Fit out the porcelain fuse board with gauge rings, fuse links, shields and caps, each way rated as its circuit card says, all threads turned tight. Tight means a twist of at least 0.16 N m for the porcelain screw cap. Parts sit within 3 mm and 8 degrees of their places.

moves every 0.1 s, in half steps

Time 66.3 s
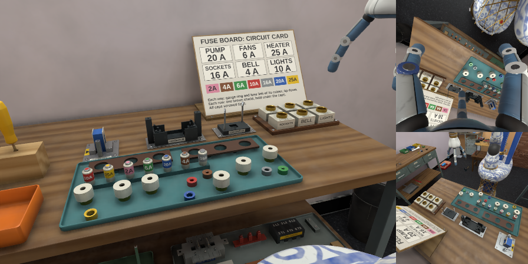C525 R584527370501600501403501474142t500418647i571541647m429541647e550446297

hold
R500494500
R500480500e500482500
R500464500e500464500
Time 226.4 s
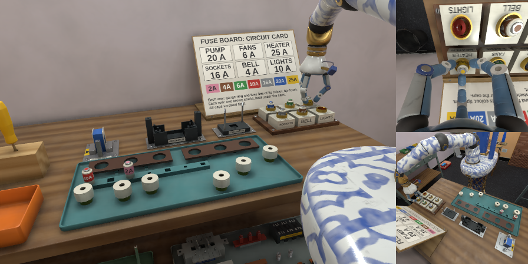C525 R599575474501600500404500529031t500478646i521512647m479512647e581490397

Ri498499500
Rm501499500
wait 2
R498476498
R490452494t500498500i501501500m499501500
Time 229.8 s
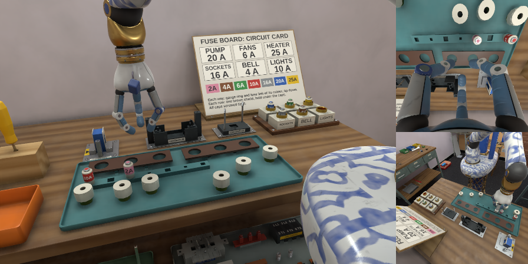C525 R463560393501600500404500529032t500476647i521512646m479512647e517466340

R405506442
R405510443
R412518448
R424526456
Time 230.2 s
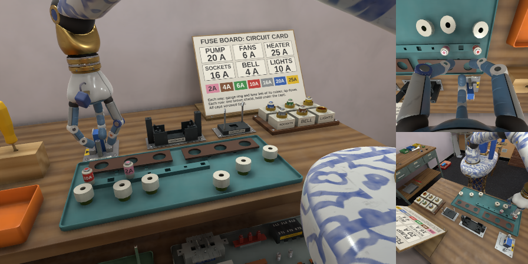C525 R443563381501600500404501529032t500476647i521512646m479512647e509479337

R449528473
R475528487
R493520497
R498512500
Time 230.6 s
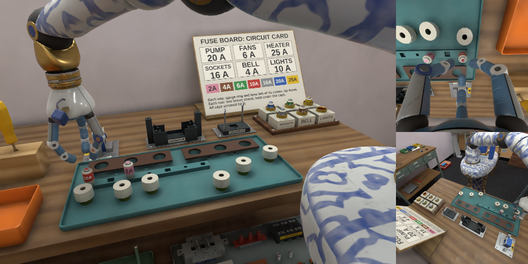C525 R436568376500600500404500529032t500476647i521512646m479512647e506488338

hold
hold
hold
hold
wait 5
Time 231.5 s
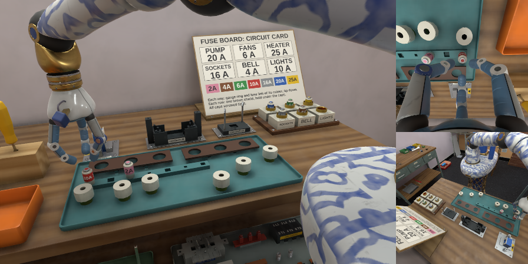C525 R436569377500600500404500529032t500476647i521512646m479512647e506488338

R502516498
R500534498
R500540498
R500536498t500503500i498498500m502499500
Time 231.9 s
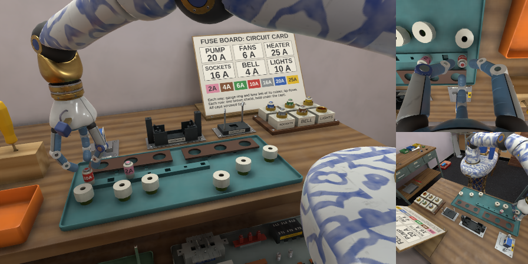C525 R436575376500600500404500529032t500476647i521512646m479512647e505491338

R500526498t500505500i496497500m504498500
R500520500t500505500
Rt500505500i496498500m504498500
R500502500t500505500i496498500m504497500
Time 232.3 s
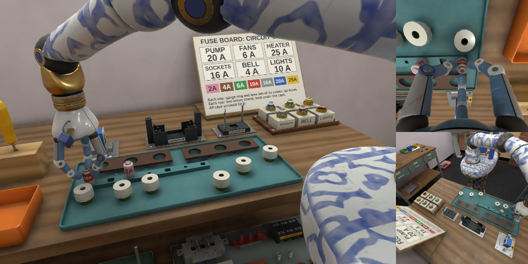C525 R436579376500600500404500529023t500481647i517510647m483510647e504493338

Rt500505500i496498500m504497500
Rt500500499i500499500m504497500
Rt500502499i497498499m502499499
R500496500t500506497i493495496m507497496
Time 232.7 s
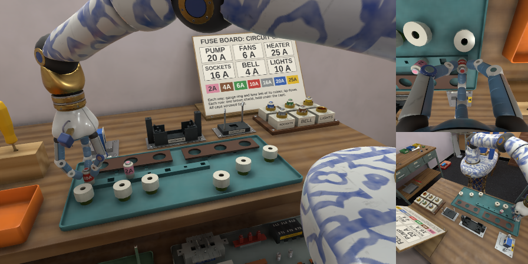C525 R436579376500600500404500529020t500482647i516509647m485508647e504493338

R502488500t500509497i490494495m508496495
R502468502
R507446503
R521424510m507495496
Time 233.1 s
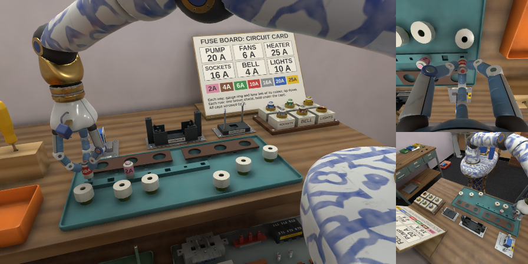C525 R436575376500600500404500529017t500484647i515509647m486509646e505489338

R538412516e520426487
R561420527i490494495m508495496
R578438536t500508496i489494494m509494495
R592456543t500509495i487493493m511493494
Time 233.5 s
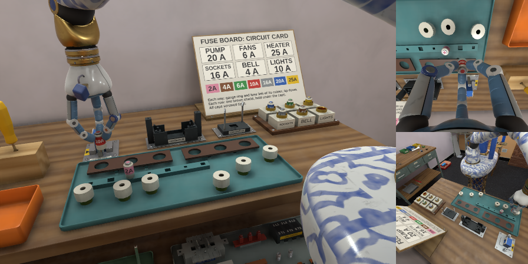C525 R447557382499600500404499529017t500484647i515509647m486508646e512471336

R596468546t500510495
R597482548
R599490549t500509496
R601496549i488492493e538462512
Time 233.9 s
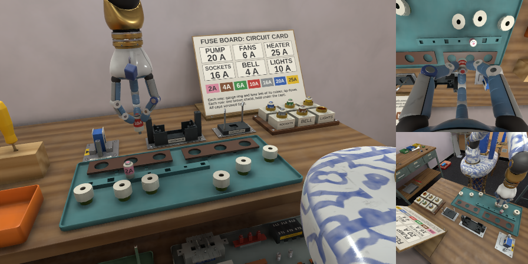C525 R468552392499600500404499529017t500485646i515509646m486508646e522458338

R601498549
R599500547
R597500550
R599500549
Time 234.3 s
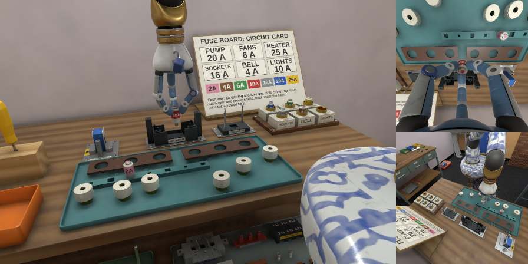C525 R489552402499600500404499529017t500485646i515509646m486508646e530451341

R599498549t500508497i490493495m510495496
R599498549t500506497i492495496m508496496e532484524
R599498547e530488524
R599500547e531490528
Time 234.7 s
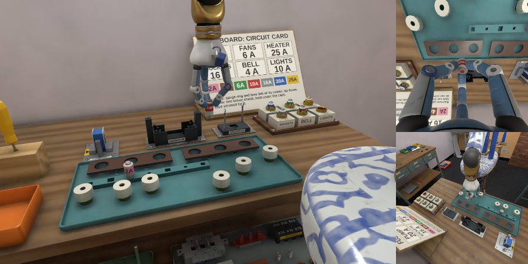C525 R510552412500600500404500529017t500484646i515509646m486508646e537448347

R599500549t500507497e534492531
R597500550e534496531
R597500550e534498531
R599498549e532500534
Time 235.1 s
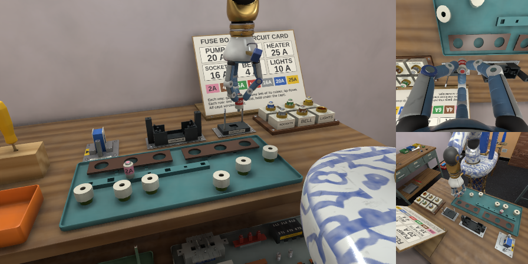C525 R531552422500600500404500529017t500484646i515509646m486508646e545447353

R599498549e533502536
R599500549500500500500e535506537
R597500550e535510537
R597500550e535512539
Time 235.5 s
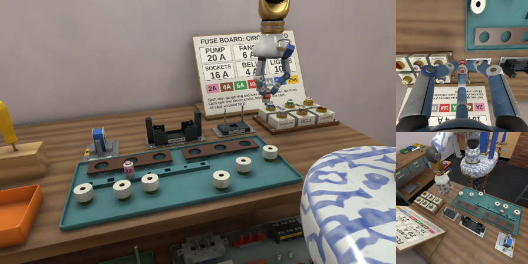C525 R552552432500600499404500529017t500484646i515509646m486508646e552448362

R597498550502500500500e537514539
R601500549e538516541
R601500549e540520542
R599504547e543526544
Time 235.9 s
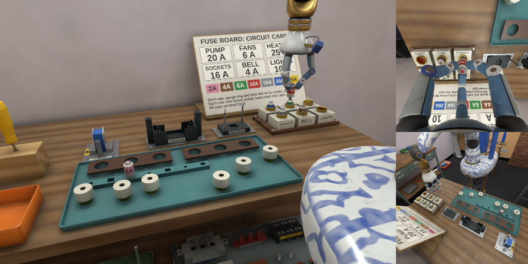C525 R573552442500600499404500529017t500484646i515509646m486508646e561452371

R597506550e545530545
R599510549i490494495e547536547
R597516548e549540546
R585528542t500508496m510495495e549544542
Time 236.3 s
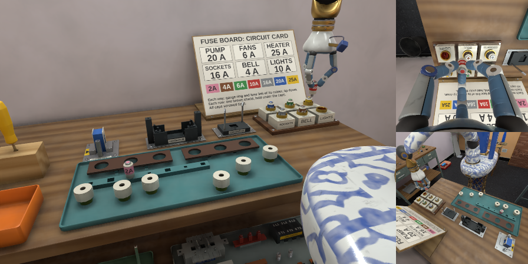C525 R594554452500600499404501529017t500484646i515509646m486508646e571459381

R569534534502500502500t500509496i488493494m511494495e541542536
R542536521m511494494
R519530510t500509496i487492493
R505520503
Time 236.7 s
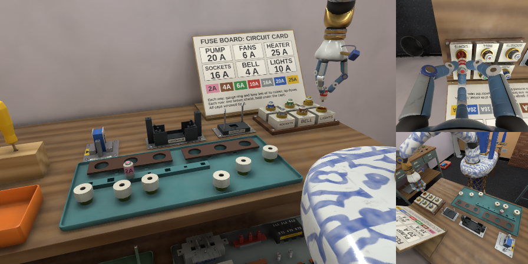C525 R603562457499600499404500529017t500484646i515509646m486508646e577467387

R500512500t500506498i491494496m507496497
hold
Ri491495496
Rt500507497
